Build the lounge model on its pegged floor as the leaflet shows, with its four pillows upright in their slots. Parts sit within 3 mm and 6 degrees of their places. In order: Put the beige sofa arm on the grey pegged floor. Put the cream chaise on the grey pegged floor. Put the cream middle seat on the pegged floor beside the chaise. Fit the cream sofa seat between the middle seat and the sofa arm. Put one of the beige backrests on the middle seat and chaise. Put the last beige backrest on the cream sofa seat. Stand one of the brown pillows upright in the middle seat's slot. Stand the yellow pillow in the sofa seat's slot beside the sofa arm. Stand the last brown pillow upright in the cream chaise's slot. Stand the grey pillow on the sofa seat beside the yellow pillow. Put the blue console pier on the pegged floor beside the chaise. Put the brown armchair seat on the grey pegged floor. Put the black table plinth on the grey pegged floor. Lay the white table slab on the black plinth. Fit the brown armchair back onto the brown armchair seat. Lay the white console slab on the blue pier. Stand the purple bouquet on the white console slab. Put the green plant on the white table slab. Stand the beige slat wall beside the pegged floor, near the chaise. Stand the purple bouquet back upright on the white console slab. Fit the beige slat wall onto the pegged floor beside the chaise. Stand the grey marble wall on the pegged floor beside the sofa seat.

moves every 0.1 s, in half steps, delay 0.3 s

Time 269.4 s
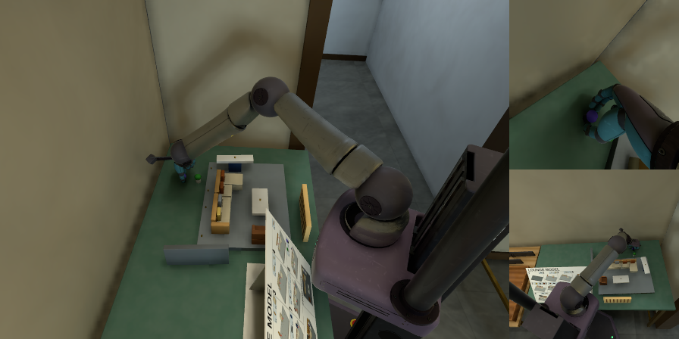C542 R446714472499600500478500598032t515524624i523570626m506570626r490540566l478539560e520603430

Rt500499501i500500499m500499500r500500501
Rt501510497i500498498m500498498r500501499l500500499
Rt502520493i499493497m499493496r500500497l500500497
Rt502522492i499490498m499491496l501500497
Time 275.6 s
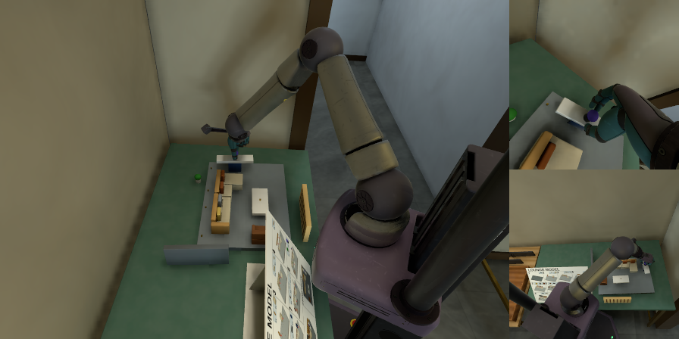C542 R495695484500600501501499600032t514524624i524571625m506571625r490541561l478540556e547574433

Rr500500502l500500501
Rr500500502
R500490497r500500502
R500472497
R491454494500498500500
R473444487500496500500
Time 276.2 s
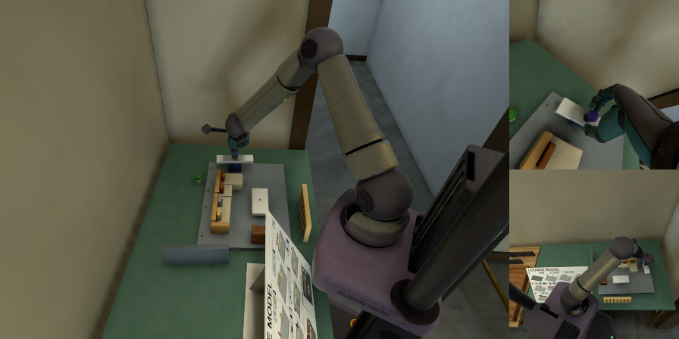C542 R495695484500600501501499600033t515523624i524571625m506571625r490540565l479539559e547574433

R446454477500492500500t500494500i500506500m500506500
R418474468500488500500
R400496461500484500500
R396514459500484500500i500501500m500501500
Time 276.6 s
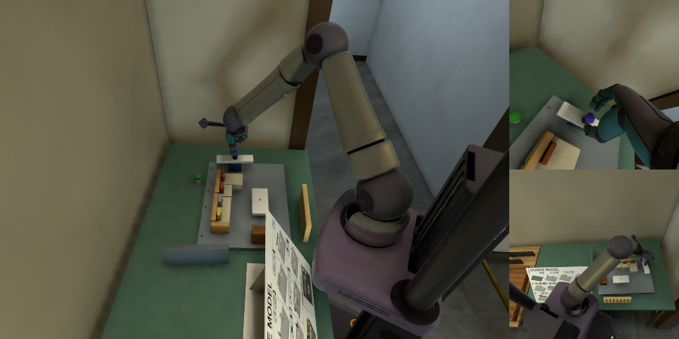C542 R492687483500600501499499600033t515523624i524571625m506571625r490540566l479539559e548570430

R399530459500484503500
R407548463500484503500
R423562469498486501500
R446570477500488500500
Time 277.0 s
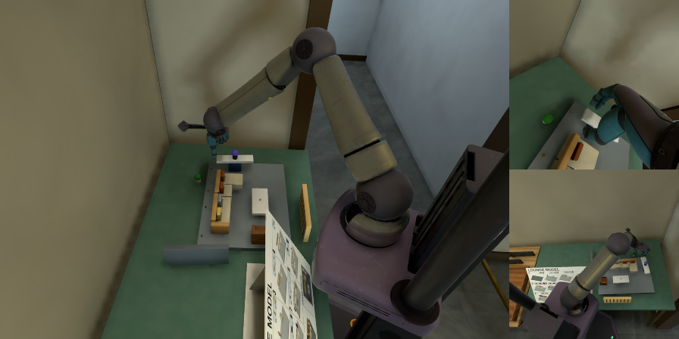C542 R475687477501600501490499600044t515517624i524576625m506576625r490540566l479539559e542573429

R471566487500490500500
R488554494501492502500
R496534498
R500516497
